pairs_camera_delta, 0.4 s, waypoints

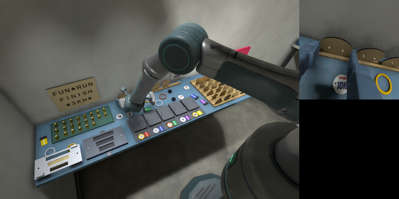R -128 -9 965, -22 -11 97, 93 -30 18, 60. Base. Camera 733, 0 -68 -73

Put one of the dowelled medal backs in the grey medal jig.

position x=+0 y=-11 z=-11 grip=-6
